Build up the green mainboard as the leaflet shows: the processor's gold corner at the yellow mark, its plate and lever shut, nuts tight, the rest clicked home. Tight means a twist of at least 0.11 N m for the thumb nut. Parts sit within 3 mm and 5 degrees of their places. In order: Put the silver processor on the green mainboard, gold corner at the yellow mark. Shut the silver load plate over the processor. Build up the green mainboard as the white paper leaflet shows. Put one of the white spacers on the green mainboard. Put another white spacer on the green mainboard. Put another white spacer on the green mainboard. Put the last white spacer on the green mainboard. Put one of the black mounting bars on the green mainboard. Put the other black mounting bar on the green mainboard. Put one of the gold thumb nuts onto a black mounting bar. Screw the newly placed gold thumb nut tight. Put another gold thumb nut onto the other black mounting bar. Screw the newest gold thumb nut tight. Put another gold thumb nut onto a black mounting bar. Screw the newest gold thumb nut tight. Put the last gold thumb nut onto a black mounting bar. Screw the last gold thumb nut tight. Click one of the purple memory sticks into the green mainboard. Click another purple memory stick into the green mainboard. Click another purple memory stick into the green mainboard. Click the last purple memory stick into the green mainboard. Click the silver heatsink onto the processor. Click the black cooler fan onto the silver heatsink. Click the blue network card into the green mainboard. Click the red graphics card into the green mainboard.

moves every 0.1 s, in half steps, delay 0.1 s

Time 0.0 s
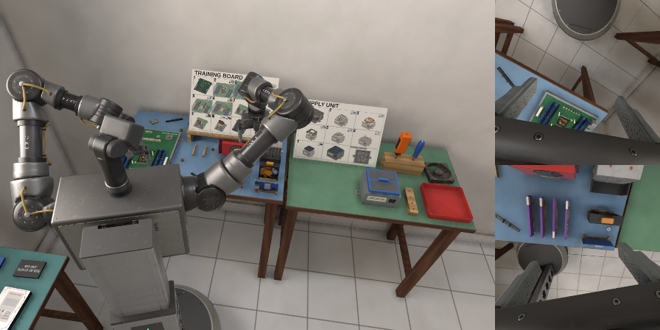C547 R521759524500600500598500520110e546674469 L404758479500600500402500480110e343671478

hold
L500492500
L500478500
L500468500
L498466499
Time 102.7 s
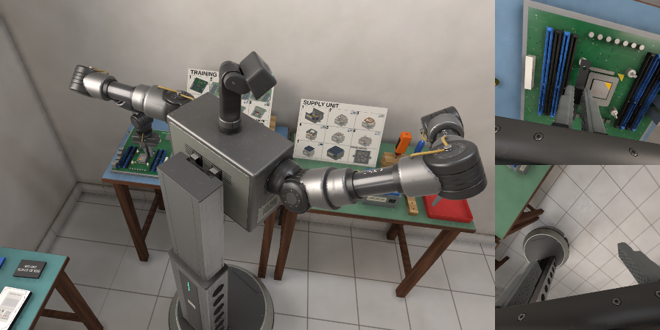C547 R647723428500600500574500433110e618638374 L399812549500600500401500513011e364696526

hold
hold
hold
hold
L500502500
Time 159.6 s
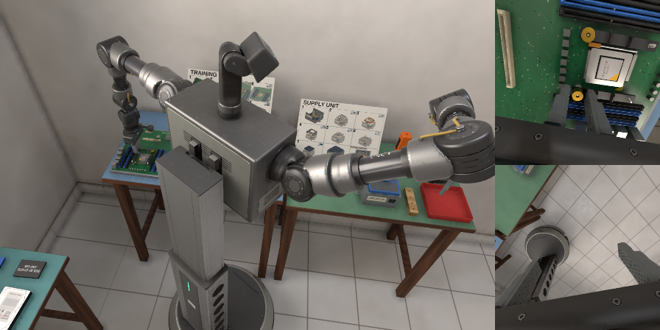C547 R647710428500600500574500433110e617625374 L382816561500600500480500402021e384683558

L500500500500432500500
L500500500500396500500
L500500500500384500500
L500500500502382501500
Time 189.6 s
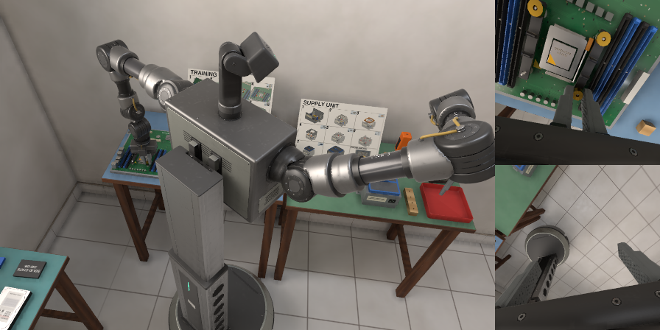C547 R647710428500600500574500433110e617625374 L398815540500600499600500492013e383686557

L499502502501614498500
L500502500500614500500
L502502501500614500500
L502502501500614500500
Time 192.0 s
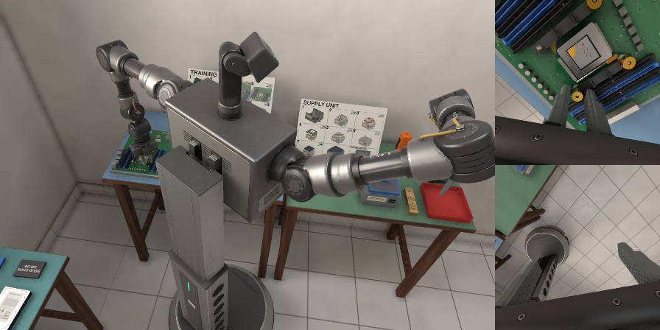C547 R647710428500600500574500433110e617625374 L398816540500600500577500564021e383686557

L500498500500384500500
L500500500500382500500
L500500500500382500500
L498500499500384500500
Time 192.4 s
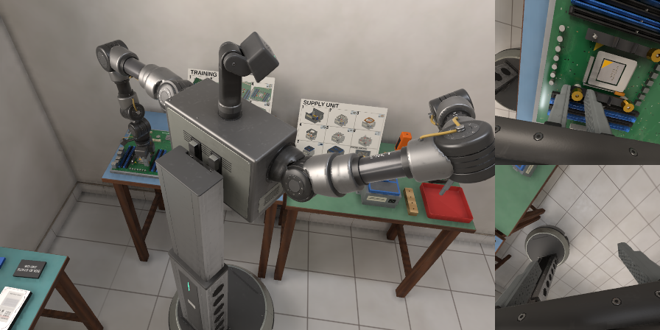C547 R647710428500600500574500433110e617625374 L398816540500600500497500600021e383686557

L498500499500384500500
L500500500500382500500
L500500500500382500500
L500500500500384500500
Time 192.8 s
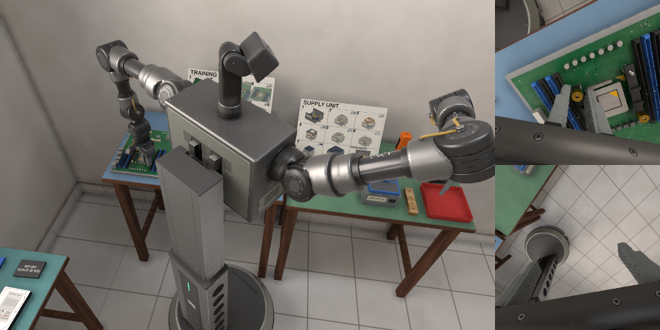C547 R647710428500600500574500433110e617625374 L398816540500600500421500561021e383686557

L500500500500382500500
L500500500500390500488
L500500500500432500500
hold
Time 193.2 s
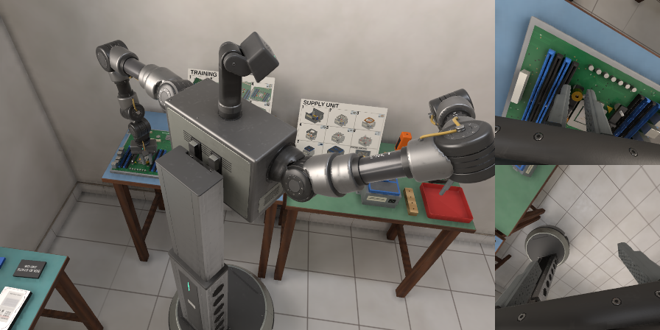C547 R647710428500600500574500433110e617625374 L398816540500600500402500479021e383686557

hold
L500500500500508500500
L500500500500550500495
L500500500500594500500
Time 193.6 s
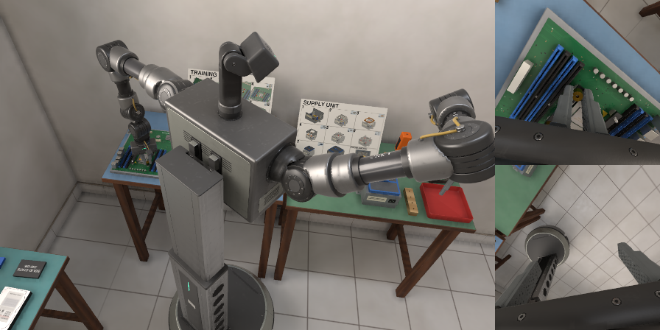C547 R647710428500600500574500433110e617625374 L398816540500600500404500471014e383686557

L500500500500614500500
L500500500500616500500
L500500500500618500500
L500500500500618500500
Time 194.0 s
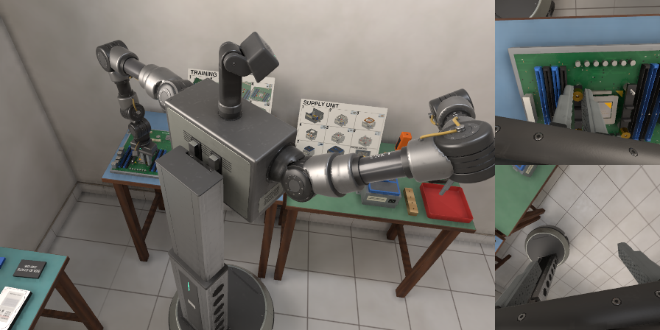C547 R647710428500600500574500433110e617625374 L398816540500600500412500547014e383686557

L500500500500618500500
L500500500500616500500
L500500500500616500500
L500500500500618500500
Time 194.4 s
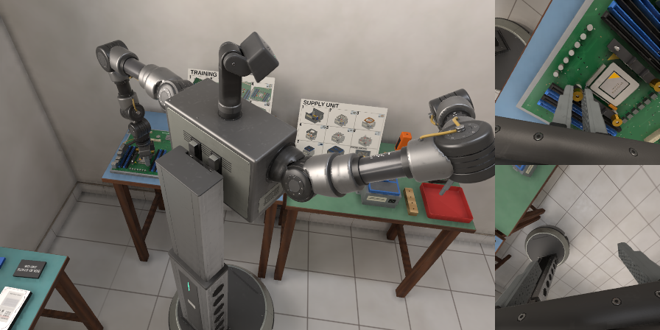C547 R647710428500600500574500433110e617625374 L398816540500600500481500598014e383686557

L500500500500618500500
L500500500500618500500
L500500500500618500500
L500500500500616500500
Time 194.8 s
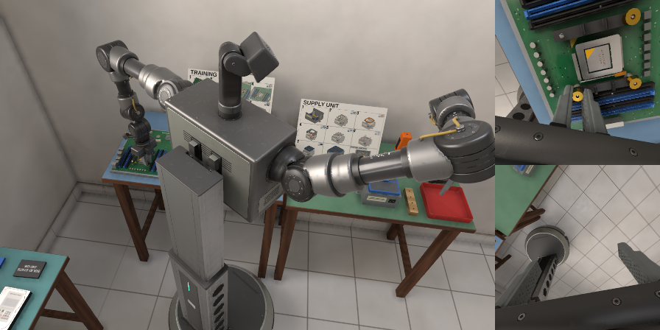C547 R647710428500600500574500433110e617625374 L398816540500600500565500576014e383686557

L500500500500618500500
L500500500500618500500
L500500500500618500500
L500500500500618500500
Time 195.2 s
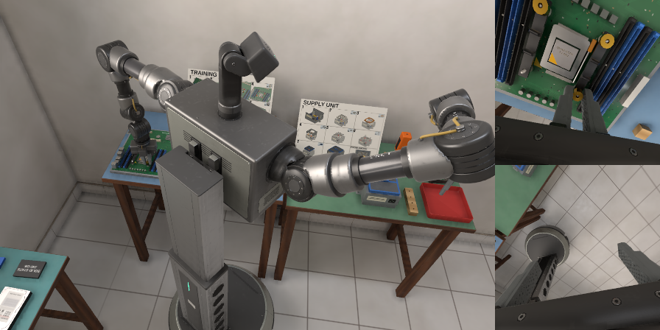C547 R647710428500600500574500433110e617625374 L398816540500600500600500498014e383686557

L500500500500618500500
L500500500500618500500
L500500500500618500500
L500500500500616500500
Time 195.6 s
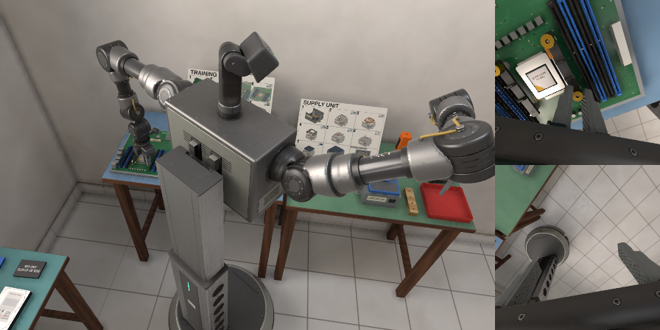C547 R647710428500600500574500433110e617625374 L398816540500600500561500421014e383686557

L500500500500618500500
L500500500500610500510
L500500500500568500507
L500500500500524500500
